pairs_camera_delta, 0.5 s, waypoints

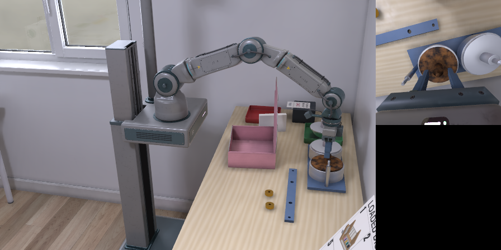R 546 104 1672, 5 90 43, 39 -41 83, 48. Base. Camera 958, -5 -90 -43

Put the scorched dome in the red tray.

position x=+2 y=+30 z=+14 rotation rx=-0.1 ry=+0.0 rz=-0.1 | base forward=+0 left=+0 turn_left=+0.0
